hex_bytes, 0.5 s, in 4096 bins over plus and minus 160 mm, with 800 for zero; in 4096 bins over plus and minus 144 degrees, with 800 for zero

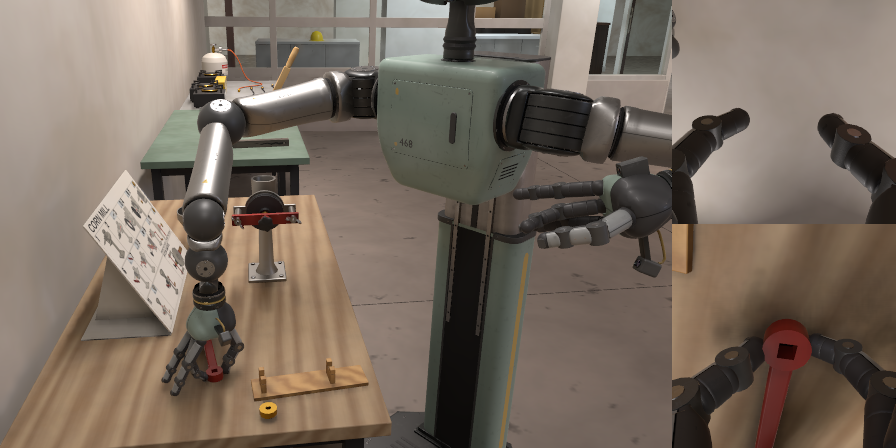R -231 678 971, 0 100 0, -84 0 -54, 24, tips 0 -20 144, 23 87 141, 0 22 146, -23 89 140. L 246 256 648, -96 29 -4, 0 -12 -99, 46, tips 0 32 145, 23 -103 129, 0 -31 146, -23 -103 129. Base. Camera 696, 0 36 93, 100 -1 0

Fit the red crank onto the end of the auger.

7BC7D25EF7D18C07F7ECE80080080080080A7FA8008008008007DF817800800800800800800A26800800800800800800800800800800800800800800800
